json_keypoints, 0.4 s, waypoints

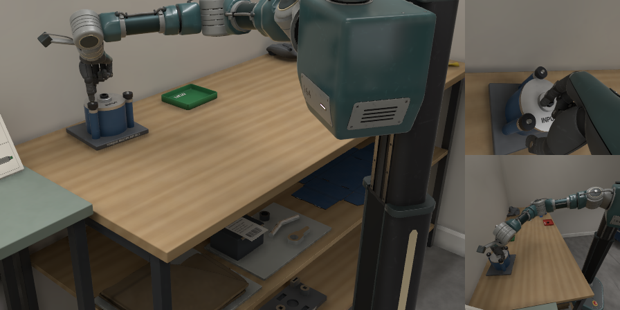R 477 -591 146, 0 0 -100, -15 -99 0, 30, tips 15 15 124, 15 78 125, 7 44 74, -10 40 66, -21 39 59. Base. Camera 513 960 731, -23 -86 -45, -97 26 1
{"arm": {"points": [477.7, -591.2, 266.2, 481.1, -566.1, 146.2, 473.4, -615.8, 146.1], "thumb": [14.6, 15.4, 124.2], "index": [14.9, 77.6, 125.3], "middle": [6.5, 43.8, 74.0], "ring": [-9.7, 40.3, 65.8], "little": [-21.1, 39.0, 59.3]}, "base": [0.0, 0.0, 0.000]}

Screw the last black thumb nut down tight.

{"arm": {"points": [461.5, -574.9, 310.4, 462.3, -538.1, 190.4, 461.0, -611.6, 190.3], "thumb": [14.5, -2.1, 124.2], "index": [14.8, 96.0, 125.3], "middle": [6.5, 43.8, 74.1], "ring": [-9.7, 40.2, 65.8], "little": [-20.8, 38.9, 59.3]}, "base": [0.0, -0.1, 0.000]}
